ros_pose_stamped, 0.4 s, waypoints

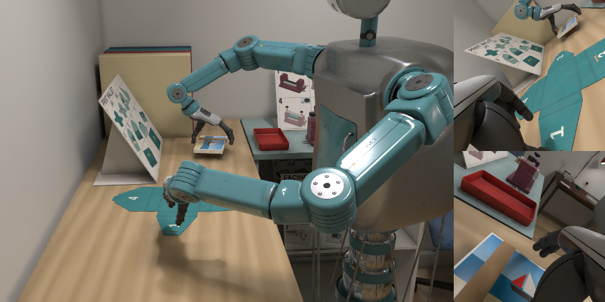R 337 -533 45, -10 -13 -99, -93 36 4, 96, tips 15 -21 118, 21 115 119, 4 115 120. L 551 2 58, 6 -34 -94, -15 93 -34, 27, tips 15 -18 124, 15 -76 125, 6 -43 74. Base. Camera 685 1042 590, -23 -91 -34, -97 25 0
right_pose: {position: {x: 0.3370, y: -0.5332, z: 0.0446}, orientation: {x: 0.564, y: -0.822, z: 0.027, w: 0.078}}
right_gripper: {position: 0.0960}
right_thumb: {thumb_x: 0.0151, thumb_y: -0.0212, thumb_z: 0.1182}
right_index: {index_x: 0.0211, index_y: 0.1148, index_z: 0.1192}
right_middle: {middle_x: 0.0040, middle_y: 0.1153, middle_z: 0.1202}
left_pose: {position: {x: 0.5510, y: 0.0017, z: 0.0583}, orientation: {x: -0.081, y: 0.981, z: -0.173, w: 0.015}}
left_gripper: {position: 0.0273}
left_thumb: {thumb_x: 0.0149, thumb_y: -0.0175, thumb_z: 0.1244}
left_index: {index_x: 0.0148, index_y: -0.0763, index_z: 0.1251}
left_middle: {middle_x: 0.0062, middle_y: -0.0434, middle_z: 0.0740}
base: {forward: 0.0000, left: 0.0000, turn_left: 0.000}

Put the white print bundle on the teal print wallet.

right_pose: {position: {x: 0.3367, y: -0.5342, z: 0.0386}, orientation: {x: 0.565, y: -0.821, z: 0.028, w: 0.077}}
right_thumb: {thumb_x: 0.0150, thumb_y: -0.0193, thumb_z: 0.1192}
right_index: {index_x: 0.0211, index_y: 0.1129, index_z: 0.1202}
right_middle: {middle_x: 0.0040, middle_y: 0.1137, middle_z: 0.1213}
left_pose: {position: {x: 0.5514, y: 0.0018, z: 0.0580}, orientation: {x: -0.079, y: 0.982, z: -0.172, w: 0.016}}
left_gripper: {position: 0.0280}
left_thumb: {thumb_x: 0.0153, thumb_y: -0.0176, thumb_z: 0.1244}
left_index: {index_x: 0.0145, index_y: -0.0764, index_z: 0.1252}
left_middle: {middle_x: 0.0061, middle_y: -0.0428, middle_z: 0.0745}
base: {forward: -0.0005, left: 0.0004, turn_left: 0.000}
